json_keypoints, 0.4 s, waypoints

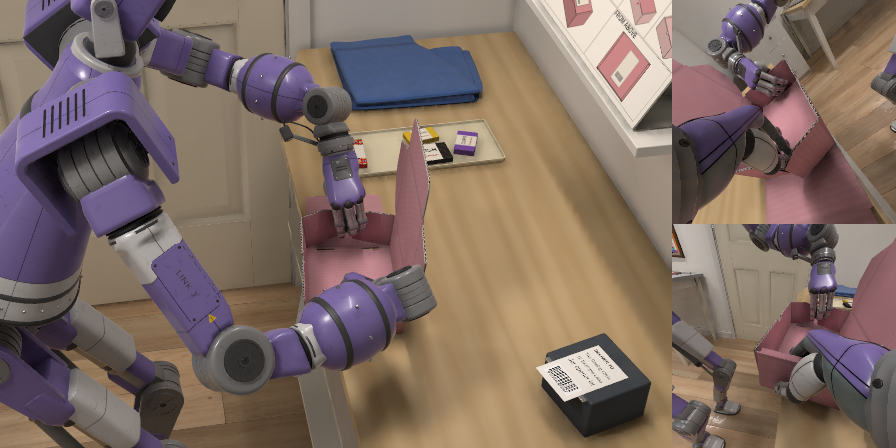R 387 -113 779, -48 10 -87, 14 99 4, 5, tips 15 38 123, 20 59 124, 5 58 122, -13 59 120. L 450 112 794, 13 -1 -99, -1 100 -1, 0, tips 14 -43 123, 22 -53 126, 4 -51 126, -12 -51 122. Base. Camera 143 -1427 2023, 15 78 -61, 98 -18 0
{"right": {"points": [443.8, -125.0, 884.1, 385.1, -124.9, 778.7, 388.5, -100.2, 779.8], "thumb": [15.0, 38.1, 123.2], "index": [19.9, 58.8, 123.6], "middle": [4.5, 57.6, 122.2], "ring": [-12.8, 58.9, 120.1]}, "left": {"points": [434.2, 113.0, 913.4, 449.9, 121.6, 794.3, 450.0, 101.6, 794.5], "thumb": [14.1, -43.2, 123.3], "index": [21.8, -52.5, 125.6], "middle": [3.6, -50.9, 125.5], "ring": [-12.3, -50.6, 121.5]}, "base": [0.0, 0.0, 0.000]}

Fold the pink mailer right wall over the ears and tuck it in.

{"right": {"points": [443.5, -126.1, 883.1, 385.1, -123.4, 777.9, 387.9, -103.6, 778.7], "thumb": [16.0, 50.0, 119.2], "index": [19.9, 57.5, 122.3], "middle": [4.8, 49.5, 117.7], "ring": [-13.8, 58.9, 119.1]}, "left": {"points": [433.1, 113.1, 913.5, 449.6, 121.9, 794.5, 449.8, 101.9, 794.8], "thumb": [14.6, -44.8, 122.5], "index": [21.6, -50.6, 124.9], "middle": [4.1, -49.9, 125.3], "ring": [-13.0, -50.7, 121.6]}, "base": [-0.6, -0.4, 0.000]}
